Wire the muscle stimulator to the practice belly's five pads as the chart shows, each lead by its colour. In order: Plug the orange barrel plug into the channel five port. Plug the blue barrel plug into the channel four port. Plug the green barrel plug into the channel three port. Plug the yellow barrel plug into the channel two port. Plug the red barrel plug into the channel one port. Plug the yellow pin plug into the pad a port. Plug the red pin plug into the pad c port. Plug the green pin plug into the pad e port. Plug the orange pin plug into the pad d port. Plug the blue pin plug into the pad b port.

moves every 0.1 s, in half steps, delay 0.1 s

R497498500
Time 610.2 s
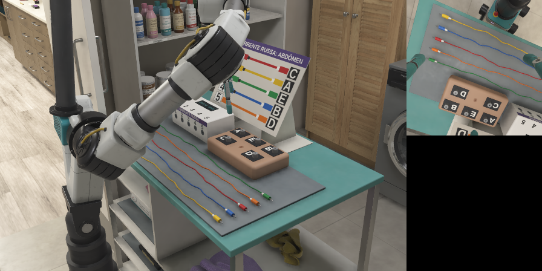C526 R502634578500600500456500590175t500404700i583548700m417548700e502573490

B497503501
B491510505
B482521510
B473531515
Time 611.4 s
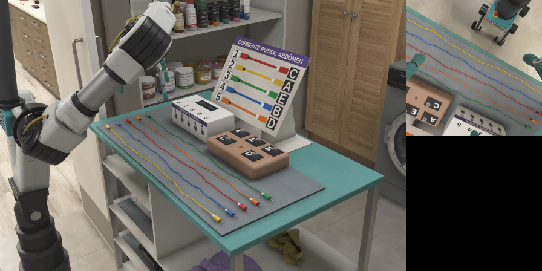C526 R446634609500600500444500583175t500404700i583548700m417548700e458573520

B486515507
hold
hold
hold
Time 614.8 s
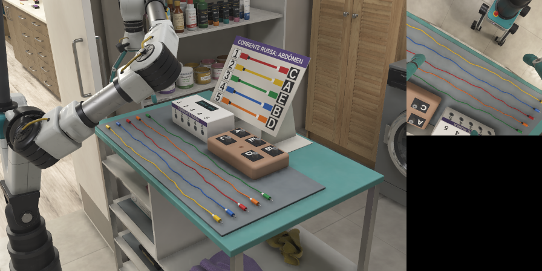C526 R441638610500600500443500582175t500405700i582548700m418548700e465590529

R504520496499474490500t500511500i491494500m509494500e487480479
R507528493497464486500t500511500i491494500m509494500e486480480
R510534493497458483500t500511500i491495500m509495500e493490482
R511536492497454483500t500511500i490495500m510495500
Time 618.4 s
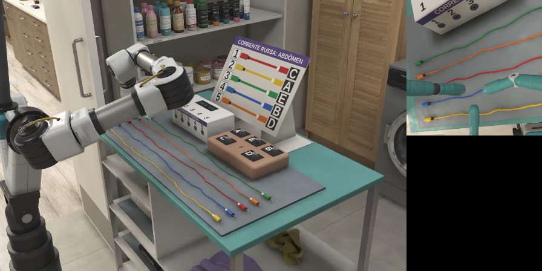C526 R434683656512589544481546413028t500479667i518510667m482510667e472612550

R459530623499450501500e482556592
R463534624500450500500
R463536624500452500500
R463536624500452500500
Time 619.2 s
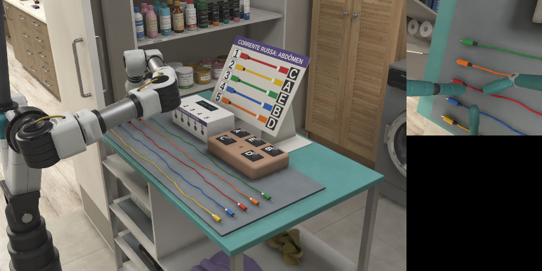C526 R420695697487590540530543415028t500479667i518510667m482510667e460631584

R511540582500462500500
R518532555501474501500
R516522533503484500500
R508510514
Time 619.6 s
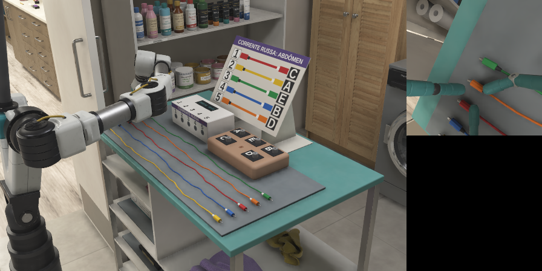C526 R420702712476591535549542424028t500479667i518510667m482510667e448641598

hold
hold
hold
hold
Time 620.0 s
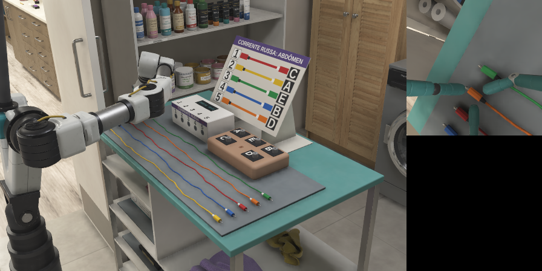C526 R421703713476590536551543425028t500479667i518510667m482510667e448642598

hold
hold
R496496501
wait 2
R496496499
hold
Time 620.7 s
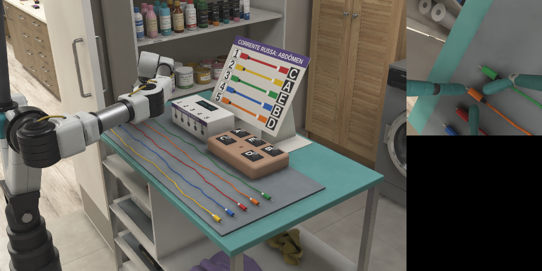C526 R421703713476590536551543425028t500479667i518510667m482510667e448642598

hold
hold
R496504499
R492512497499498499500
R486522494
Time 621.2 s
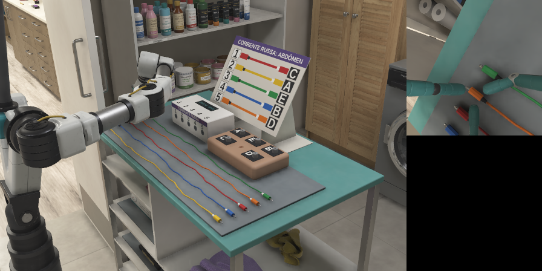C526 R421703713476590536551543425028t500479667i518510667m482510667e448642598

R483528492
R484530493
R489528494
R494524497
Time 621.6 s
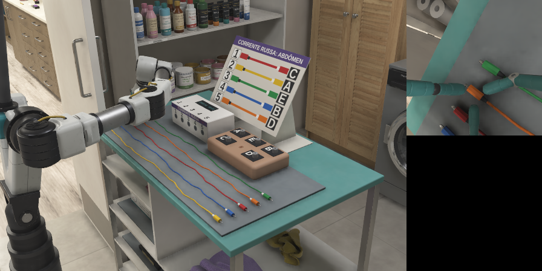C526 R419708712476591535551542425028t500479667i518510667m482510667e448643598

R496522499
R499516499
R499512499
hold
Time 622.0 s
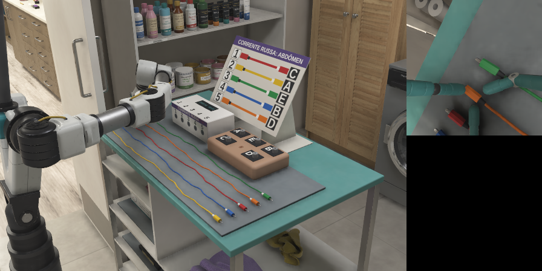C526 R419711712476591535551542425028t500479667i518510667m482510667e448646598

R497502500
Ri500501501m500501501
hold
hold
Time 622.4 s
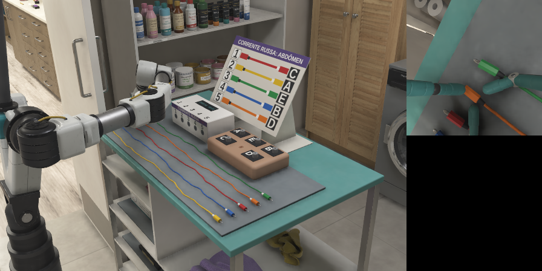C526 R419712712476591535551542425028t500479667i518510667m482510667e448646598

R494504500t500505500i496498500m504498500
R493506501
Rt500505500i496498500m504498500
R494506500t500499500i496498500m504498500
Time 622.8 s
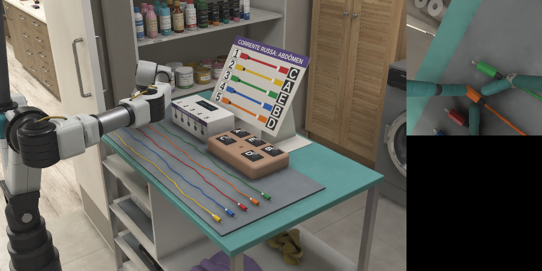C526 R418712712476591535551542425022t500483668i515508667m485509667e448646598

Ri496498501
Ri496498500m504498501
Ri495498500
R494506503500500500500i495498500m504498500
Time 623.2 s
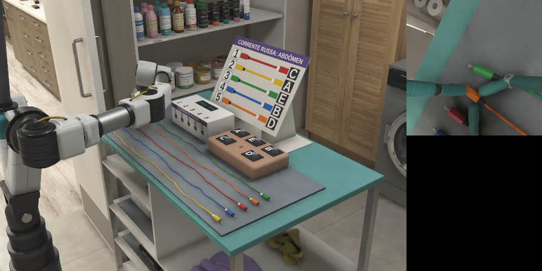C526 R418712711476591535551542425020t500481667i513506668m486507667e448646598

Ri495498500m504498500
Ri495498499m505498500
R496504504500500500500
Rt500501500i498500499m501500500
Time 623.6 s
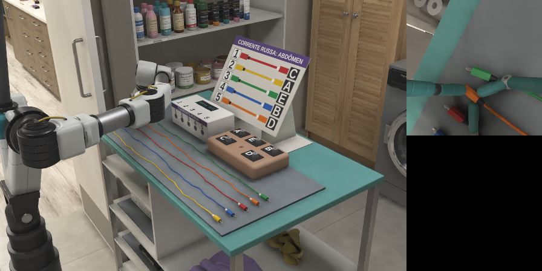C526 R418712711476591535551542425017t500481667i510505668m487507667e448646598

R494498506t500504498i495498497m504499498
R493492504t500506497i493497496m507497496
R494482503t500507496i492496495m509496495
R494472503m508496496
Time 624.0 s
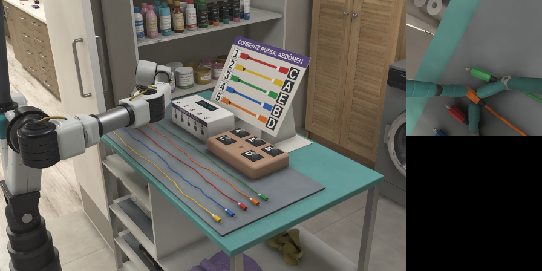C526 R418711711476591534551542425015t500483666i509505667m487507667e448646598

R497468500i492496496
R497474500
R499484499
R497490500
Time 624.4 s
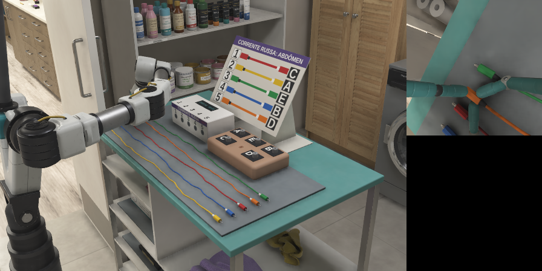C526 R418707712476591535551542425014t500483666i509505667m488506666e448644598

hold
hold
hold
hold
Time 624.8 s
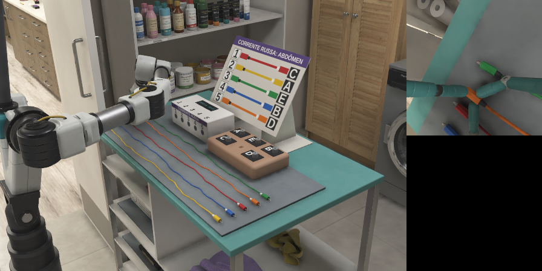C526 R418707712476591535551542425014t500483666i509505667m488506666e448643598

hold
hold
hold
hold
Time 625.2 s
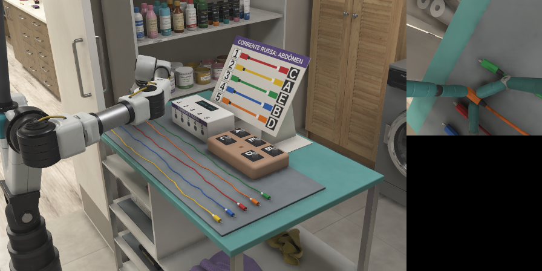C526 R418706712476591535551542425014t500483666i509505667m488506666e448643598

R500494497500502500500t500506497i491495495m509495496
R503488492501506499500t500508496i488494493m512494494
R514476480504516499500t500509496
R525466469508526497500
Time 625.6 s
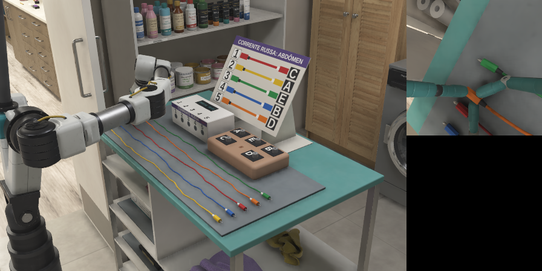C526 R419705711478591536549542424014t500484666i509505667m488506666e450642596

R538466453510534499500i487494493
R547472439513538499500
R552482431513542499500
R557490426513542499500
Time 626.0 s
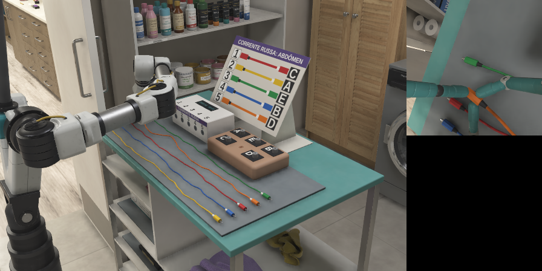C526 R426701704486588545536547419013t500485666i509504667m488506666e458638588

R558494425513542499500
R558496425513542499500e545464412
R558496425511544497500e537460418
R557496426511544497500
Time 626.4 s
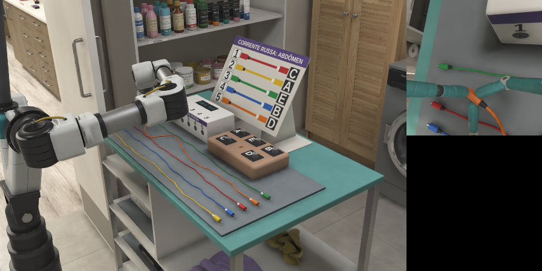C526 R437700693499584554516553417013t500485666i509504667m488506666e468632572

R557496426511544497500
R558496428513544496500
R558496428513544496500
R555496428513544496500
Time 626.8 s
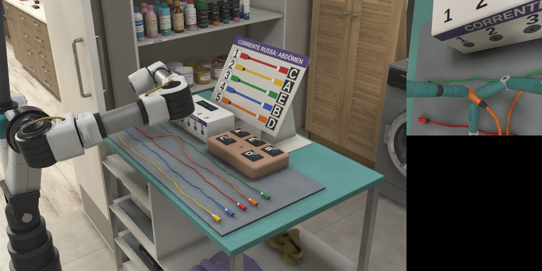C526 R448699681514580558496559419013t500485666i509504667m488506666e472626560

R557496429514544497500
R557496429513544499500e513492445
R559496429511544497500
R559496429511544497500
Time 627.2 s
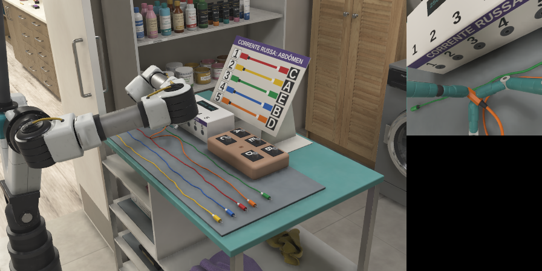C526 R459698669530575559477566428013t500485666i509504667m488506666e475625549

R558496431513544496500
R558496431513544496500
R557498432513544496500m513495494e507508462
R555500436513544496500e504504470
